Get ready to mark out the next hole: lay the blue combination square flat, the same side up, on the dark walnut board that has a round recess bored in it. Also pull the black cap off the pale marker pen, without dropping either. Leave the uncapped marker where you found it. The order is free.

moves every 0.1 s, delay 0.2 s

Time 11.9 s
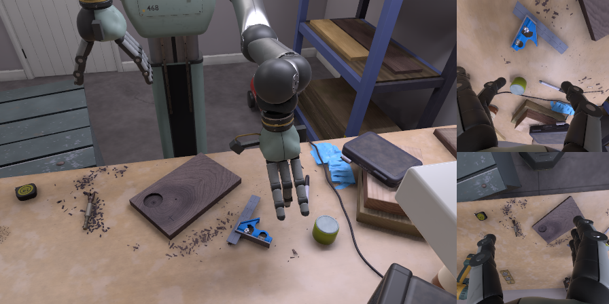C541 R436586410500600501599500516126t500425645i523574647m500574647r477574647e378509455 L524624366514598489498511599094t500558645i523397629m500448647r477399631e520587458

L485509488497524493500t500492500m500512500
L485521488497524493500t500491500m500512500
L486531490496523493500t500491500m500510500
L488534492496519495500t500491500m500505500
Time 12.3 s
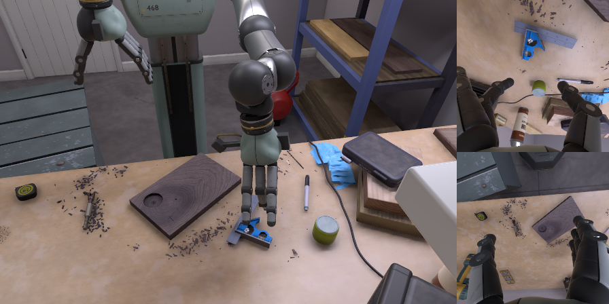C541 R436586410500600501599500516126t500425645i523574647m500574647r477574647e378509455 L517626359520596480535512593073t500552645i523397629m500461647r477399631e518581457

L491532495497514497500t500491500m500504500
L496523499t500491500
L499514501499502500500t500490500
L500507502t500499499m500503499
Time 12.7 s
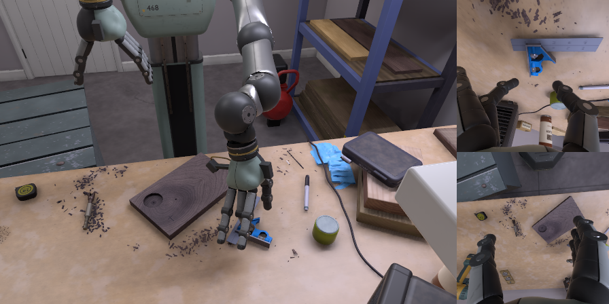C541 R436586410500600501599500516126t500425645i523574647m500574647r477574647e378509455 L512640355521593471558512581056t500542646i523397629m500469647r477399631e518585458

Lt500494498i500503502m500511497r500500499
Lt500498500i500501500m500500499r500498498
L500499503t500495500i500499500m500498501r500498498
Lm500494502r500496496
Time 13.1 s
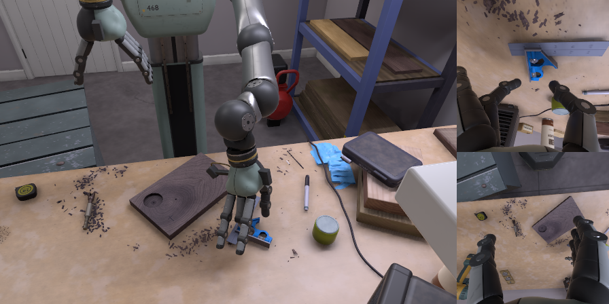C541 R436586410500600501599500516126t500425645i523574647m500574647r477574647e378509455 L512643355521593470559512580044t500536645i523399630m500475645r477400632e518587458

Lt500497500m500497501
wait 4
L501498503
hold
hold
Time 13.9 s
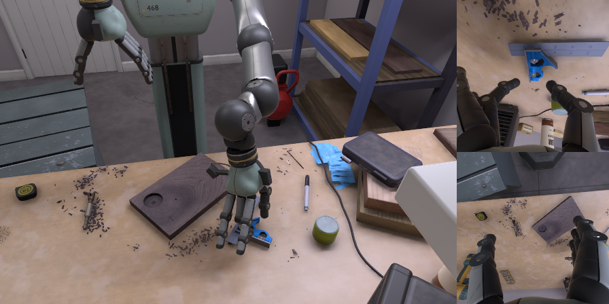C541 R436586410500600501599500516126t500425645i523574647m500574647r477574647e378509455 L512643355521593470559512580045t500532645i523397629m500470647r477401632e518587458

L500505502500501500500
L500511500500502500500
L500514500500502500500
L500514500
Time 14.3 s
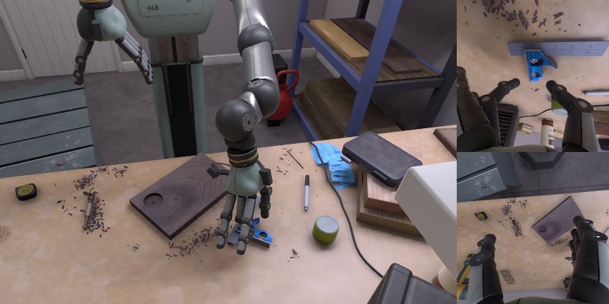C541 R436586410500600501599500516126t500425645i523574647m500574647r477574647e378509455 L512644355521593470559512580045t500532645i523397629m500470647r477401632e518587458

L500513501500501500500
L500510502
L500509503499501500500
L500508504
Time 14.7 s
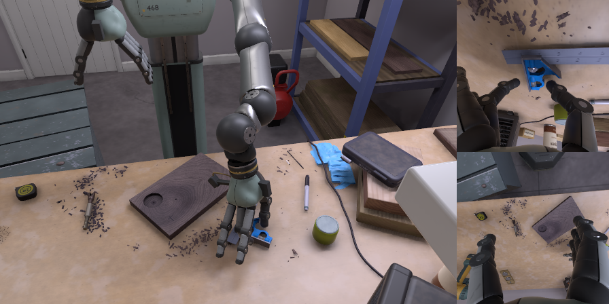C541 R436586410500600501599500516126t500425645i523574647m500574647r477574647e378509455 L512650354520593470561512579045t500532645i523397629m500470647r477401632e516586458

L501507504
L500507503
Lt500501501
hold
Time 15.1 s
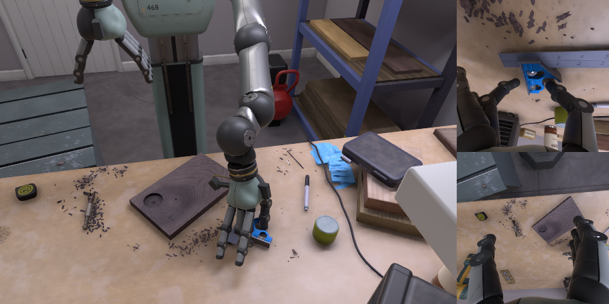C541 R436586411500600501599500516126t500425645i523574647m500574647r477574647e378509455 L513652354520593470561512578043t500531644i523397629m500470647r477401632e516587458

L500506503
L500503503
L500500503t500500501m500502500r500497497
Lt500496501m500505500
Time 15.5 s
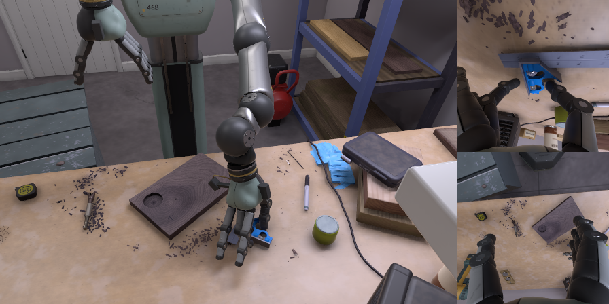C541 R436586410500600501599500516126t500425645i523574647m500574647r477574647e378510455 L512652354521593470561512578043t500531644i523397629m500470647r477401632e516586458

hold
L500500503t500495500m500505500
Lt500495500m500505500
Lt500494500m500505500
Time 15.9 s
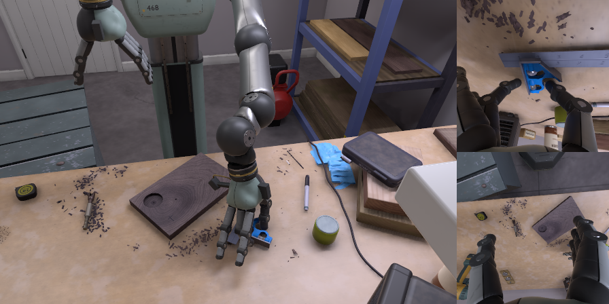C541 R436586410500600501599500516126t500425645i523574647m500574647r477574647e378509455 L512652354520593470561512578039t500530645i523397629m500474647r477401633e516587458

Lm500505500
Lt500495500m500505500
Lt500495500m500505500
Lt500495500m500502500
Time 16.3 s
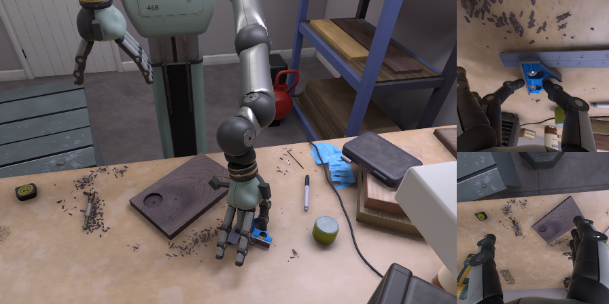C541 R436586410500600501599500516126t500425645i523574647m500574647r477574647e378509455 L512652354520593470561512578029t500525645i523397629m500479647r477401633e516587458

Lt500495500m500499500
Lt500494498i500501501m500509497
Lt500483493i500504504m500527488r500499499
Lt500474487i500506505m500542476r500502502
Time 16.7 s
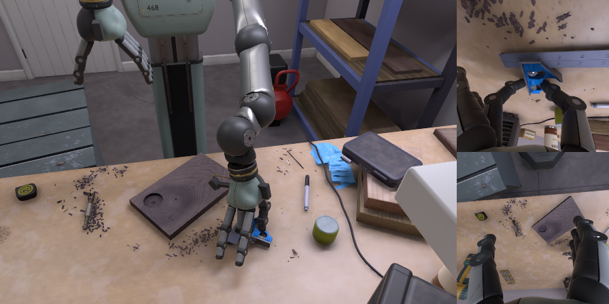C541 R436586410500600501599500516126t500425645i523574647m500574647r477574647e378509455 L512652354520593470561512578023t500521645i523397629m500481647r477401633e517587458

Lt500474487i500506505m500541475r500505504
L500493503t500480491i500506505m500533483r500507505
L500486503t500486494i500506505m500524489r500508506
L500478502t500488495i500507505m500521491
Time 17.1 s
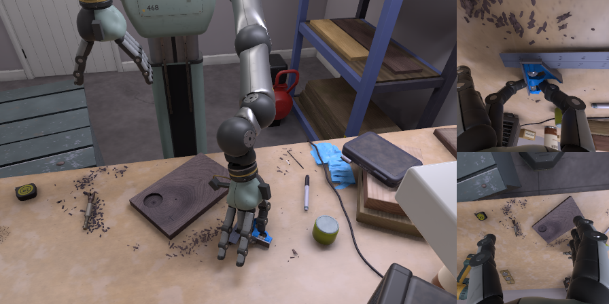C541 R436586410500600501599500516126t500425645i523574647m500574647r477574647e378509455 L512652354520593470561512578018t500519644i523403633m500483646r477404635e517587458

L498473503500501500500i500507505r500505503
L488472508500505500500t500486494m500523489r500501501
L477475514500511500500t500483493i500505503m500527487
L468485518500515500500t500480491i500503502m500531483r500501501
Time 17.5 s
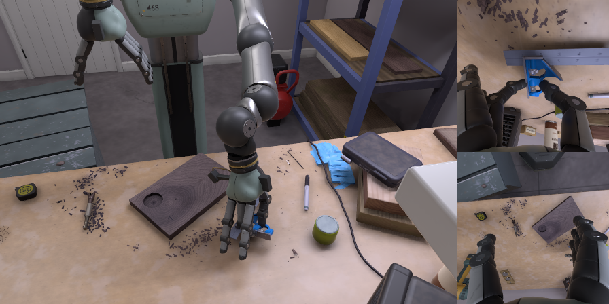C541 R436586410500600501599500516126t500425645i523574647m500574647r477574647e378509455 L512644354520593469562512578019t500520644i523410639m500483646r477412640e518587458

L464494520501517500500t500477489m500535480r500501500
L462499520501518500500t500474487i500502501m500538477r500500499
L462499520501518501500t500472485i500501500m500541473
L461499520501518501500
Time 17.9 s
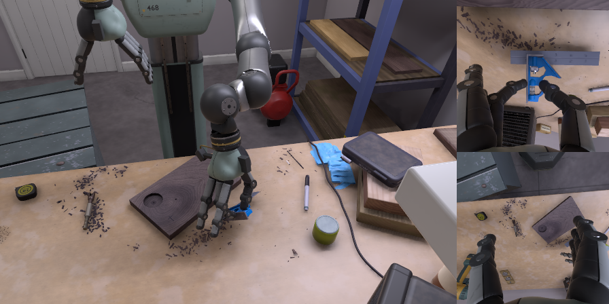C541 R436586410500600501599500516126t500425645i523574647m500574647r477574647e378509455 L500638360514593466576512563018t500519644i523413641m500484646r477412641e516594461

L462498519501518500500i500502501
L461499520501519500500t500473486i500504502
L463499520501518500500e478512507
L464499519500517501500e475515510
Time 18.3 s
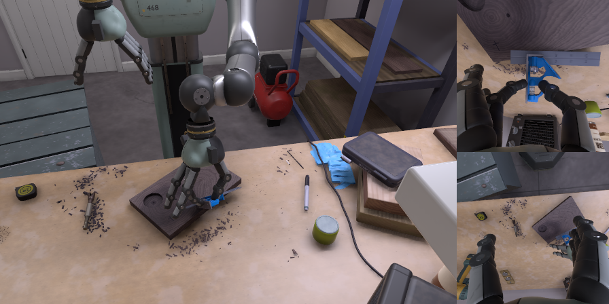C541 R436586410500600501599500516126t500425645i523574647m500574647r477574647e378509455 L483638368504593463591512541018t500519644i523415642m500484646r477416643e509601464

L467501517500516501500i500503501m500542473e478513510
L479506512500510500500e491508506
L491511506501504500500e504504502
L499509503i500502501
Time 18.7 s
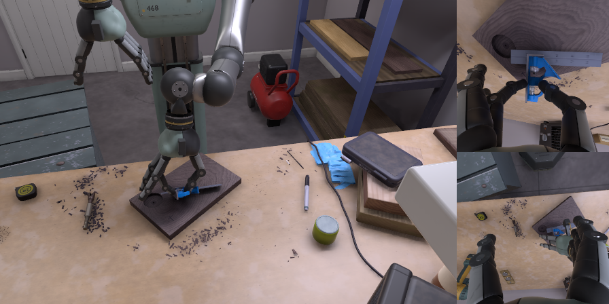C541 R436586410500600501599500516126t500425645i523574647m500574647r477574647e378510455 L467638376494593464598513515017t500519644i523419644m500484646r477416643e498607468

hold
hold
hold
L501504502t500476489i500501500m500540476
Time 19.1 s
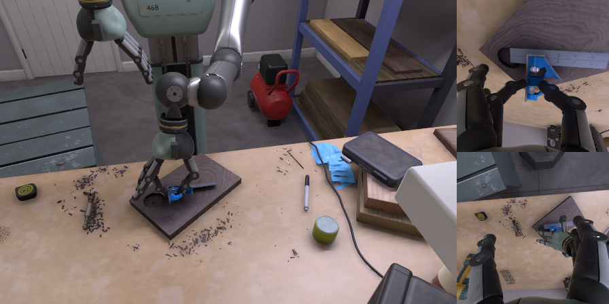C541 R436586410500600501599500516126t500425645i523574647m500574647r477574647e378509455 L465641377493593465599512512017t500518643i523422645m500483646r477416643e499608469

L501507501499500500500t500482493m500532483r500496497
L502509500t500488496i500501500m500524489
L502508500t500491497m500519492
L502507500t500492498m500516494r500495497
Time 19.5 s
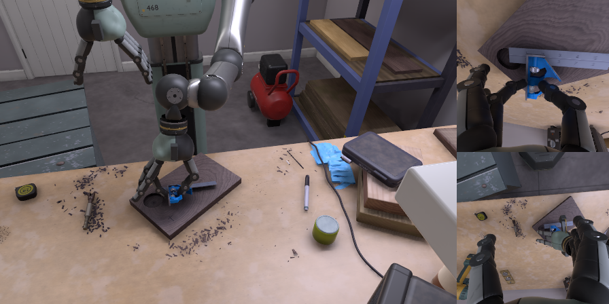C541 R436586410500600501599500516126t500425645i523574647m500574647r477574647e378509455 L465643377493593465599512512018t500518643i523423645m500483646r477416643e500609469

L502506501t500494498m500513495
L501503501t500494498i500499500m500511496
L501500501t500495498m500510496
Lt500496499m500509497r500497498
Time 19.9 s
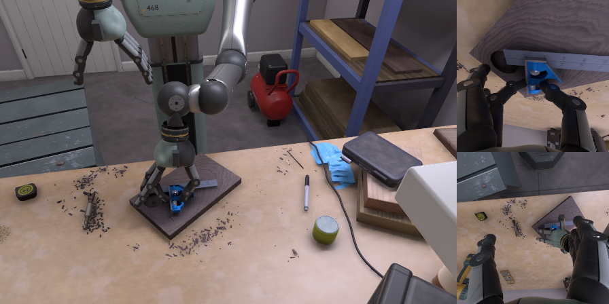C541 R436586410500600501599500516126t500425645i523574647m500574647r477574647e378509455 L465647376493593465599512512019t500520644i523423645m500483646r477415643e502610469

Li500499499m500509497r500497498
Lt500497500i500499499m500506498
L501499502t500499500i500499500m500502499r500499500
Lt500500499i500500501m500499500r500501500
Lt500501500i500501501
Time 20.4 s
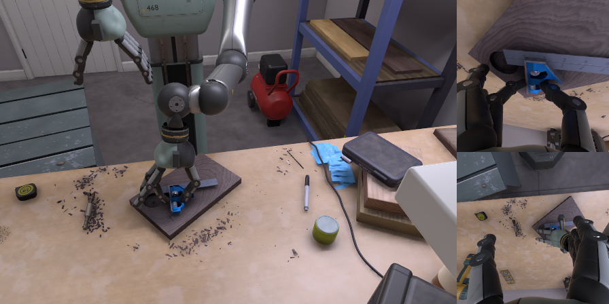C541 R436586410500600501599500516126t500425645i523574647m500574647r477574647e378509455 L465647376493593464599512512021t500520645i523422645m500482647r477413641e503610469

hold
Lt500501500i500501500m500499500r500499500
Lt500504500m500497500
Lt500507500i500491496m500492500r500495497
Lt500509500i500486492m500491499r500491494
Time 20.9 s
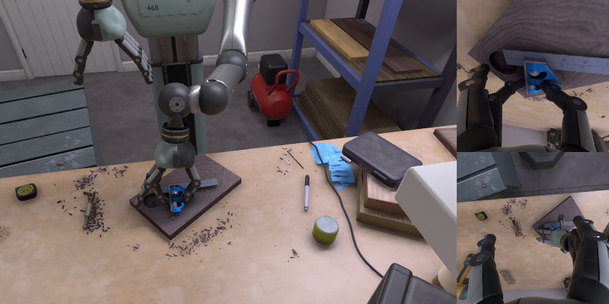C541 R436586410500600501599500516126t500425645i523574647m500574647r477574647e378509455 L465647376493593464599512512023t500521645i523423646m500481647r477413641e503610469

Li500481488r500490493
Lt500504500i500485490m500496500r500493495
Li500488491
Lt500502500i500493494r500495495
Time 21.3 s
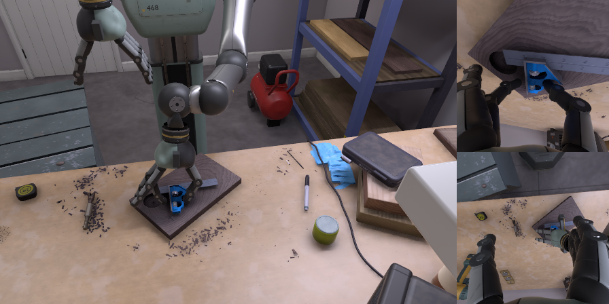C541 R436586410500600501599500516126t500425645i523574647m500574647r477574647e378509455 L465647376493593464599512512038t500529645i523411639m500473646r477407637e503610469

L500499501e507490493
Lt500502501i500497498e512483488
Lr500495495e514481488
L501498502t500500501r500494495e514480488
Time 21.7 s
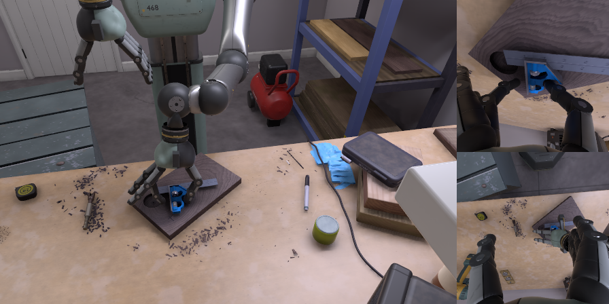C541 R436586410500600501599500516126t500425645i523574647m500574647r477574647e378509455 L465647376493593464599512512043t500531645i523399631m500471647r477403634e504609468

Le514480489
Lt500499500e514481490
Le513480491
Le512480492
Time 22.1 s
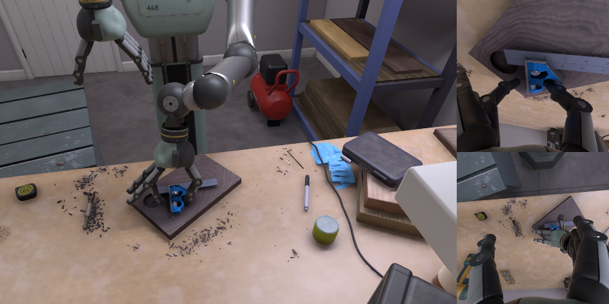C541 R436586410500600501599500516126t500425645i523574647m500574647r477574647e378509455 L465647376493593464599512512043t500531645i523397629m500471647r477400632e509601464

Le511479492
L501498501e510480493
Le508479493
L500498501e507479494
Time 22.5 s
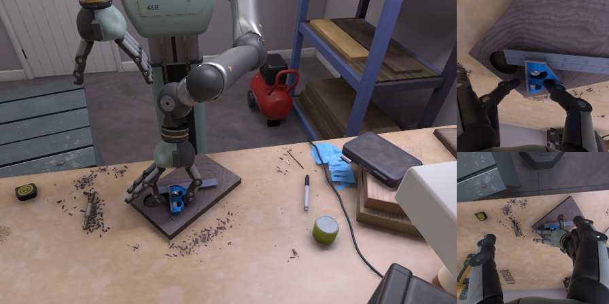C541 R436586410500600501599500516126t500425645i523574647m500574647r477574647e378509455 L465647376493593464599512512042t500531645i523397629m500471647r477398629e515593460

Le505479494
L500498502500500501500e506479495
Le504478495
Le502477495
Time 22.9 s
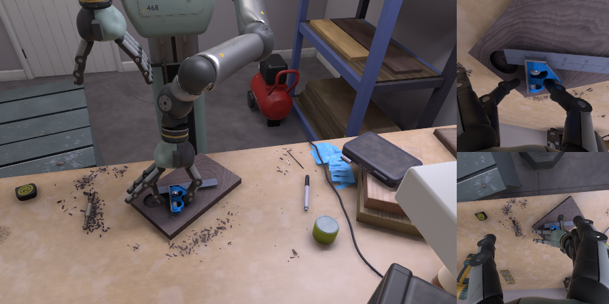C541 R436586410500600501599500516126t500425645i523574647m500574647r477574647e378509455 L465647376493593464599512512042t500530645i523397629m500471647r477398629e519585458

L500498501e501477496
Le498478496
Le498476497
Le496477497
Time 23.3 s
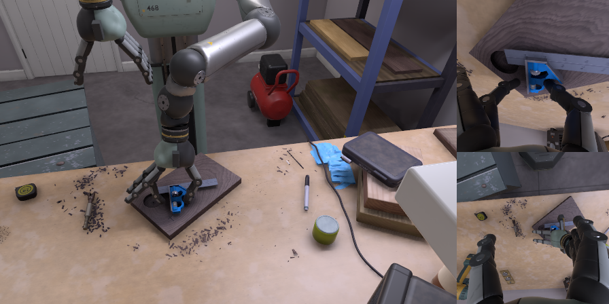C541 R436586410500600501599500516126t500425645i523574647m500574647r477574647e378510455 L465647376493593464599512512042t500530645i523397629m500471647r477398629e521575456

Le495478498
L500495502e495482498
L501488501e497486499
L501479501
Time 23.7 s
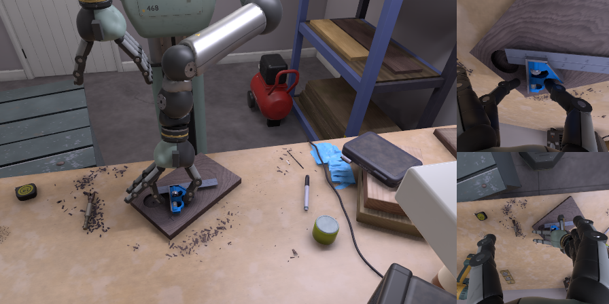C541 R436586410500600501599500516126t500425645i523574647m500574647r477574647e378509455 L465647376493593464599512512042t500530645i523397629m500471647r477398629e521565455

L501470501
L500471502
L500476502
L500485502
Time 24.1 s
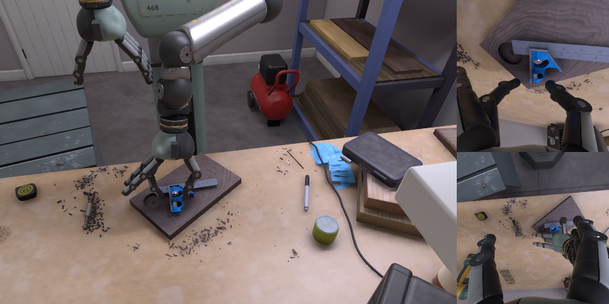C541 R436586410500600501599500516126t500425645i523574647m500574647r477574647e378509455 L465639376493593464598512512042t500530645i523397629m500471647r477398629e521558455

hold
hold
hold
hold
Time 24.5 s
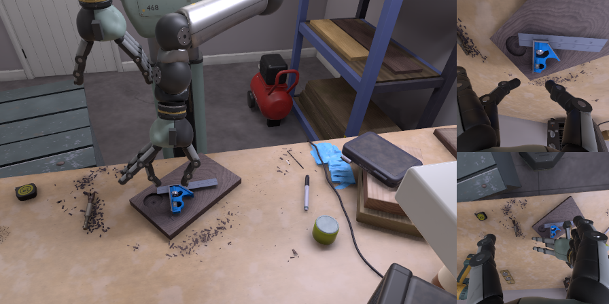C541 R436586410500600501599500516126t500425645i523574647m500574647r477574647e378509455 L465632376493593464599512512042t500530645i523397629m500471647r477398629e521555455

hold
L501499501
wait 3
Lt500502501m500498501
Lt500513503m500487503
Lt500526504m500471503
Lt500537501m500461500
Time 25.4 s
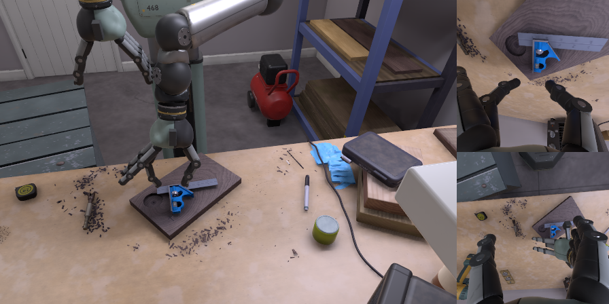C541 R436586410500600501599500516126t500425645i523574647m500574647r477574647e378509455 L465632376493593465599512512043t500531645i523397629m500470647r477398629e521555455

Lt500534498m500467497
Lm500480496
Lt500514496
hold
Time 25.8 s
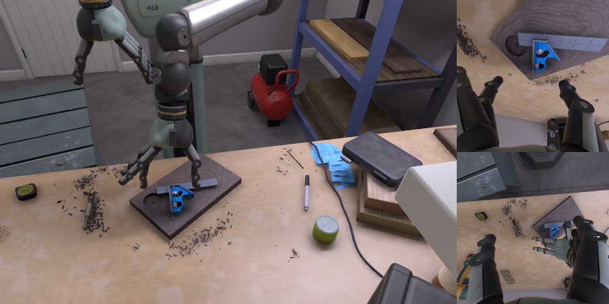C541 R436586410500600501599500516126t500425645i523574647m500574647r477574647e378509455 L465632376493593465599512512110t500562649i523397629m500434649r477398629e521555455

hold
L504499499498497503500t500499499m500503500
L508499496495493505500t500495499m500507500
L515500494492488509500t500491500m500510500
